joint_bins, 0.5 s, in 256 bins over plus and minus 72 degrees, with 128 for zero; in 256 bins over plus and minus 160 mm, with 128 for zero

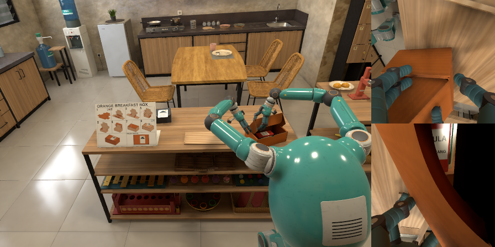R joints 124 44 -88 79 -61 64 49, 561 43 928, -2 41 -91, -99 -12 -3, 60, tips 0 -37 145, 12 39 147, -12 40 147. L joints 110 56 -80 70 -53 77 33, 586 100 891, -18 -50 -85, 98 -6 -17, 68, tips 0 43 146, 12 -42 147, -12 -42 147. Torso joints 388. Base. Camera -697 617 1813, 84 -7 -54, -12 -99 -6

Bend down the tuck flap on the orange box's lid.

128 128 128 128 128 128 128 113 128 128 128 128 128 128 128 128 128 127 128 128 131 126 122 132 132 128 127 128 128 129 128 128 129 128 128 128 128 128
